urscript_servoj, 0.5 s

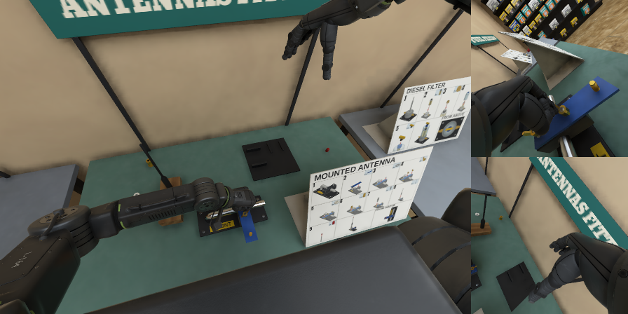R joints 141 71 -110 120 -77 72 -154, 440 -242 518, 0 1 -100, 91 42 0, 81, tips 13 -10 103, 18 89 104, 3 90 105, -11 90 102, -24 88 86. L joints 48 23 -92 105 52 -38 -6, 319 -108 101, 0 -16 -99, 0 99 -16, 0, tips 18 -36 68, 16 -30 100, 5 -37 63, -8 -34 55, -19 -33 50. Torso joints 910. Base. Head -14 55. Camera 124 -18 709, 56 -14 -82, -24 -97 0
servoj([2.4574, 1.2315, -1.9268, 2.0905, -1.3473, 1.2588, -2.6959]) # right
rq_move(0) # right
set_thumb([0.013, -0.010, 0.103]) # right
set_index([0.018, 0.089, 0.104]) # right
set_middle([0.003, 0.090, 0.105]) # right
set_ring([-0.011, 0.090, 0.102]) # right
set_little([-0.024, 0.088, 0.086]) # right
servoj([0.8317, 0.3937, -1.6006, 1.8409, 0.9077, -0.6633, -0.1122]) # left
rq_move(255) # left
set_thumb([0.018, -0.036, 0.068]) # left
set_index([0.016, -0.030, 0.100]) # left
set_middle([0.005, -0.037, 0.063]) # left
set_ring([-0.008, -0.034, 0.055]) # left
set_little([-0.019, -0.033, 0.050]) # left
set_torso([0.910])
set_base([0.000, 0.000, 0.0000])
set_head([-0.2427, 0.9584])

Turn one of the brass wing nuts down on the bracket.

servoj([2.4666, 1.2418, -1.9224, 2.1038, -1.3452, 1.2668, -2.6903]) # right
servoj([0.7635, 0.4624, -1.5984, 1.9667, 0.7771, -0.6973, -0.0377]) # left
set_thumb([0.017, -0.037, 0.067]) # left
set_index([0.012, -0.038, 0.103]) # left
set_little([-0.018, -0.032, 0.050]) # left
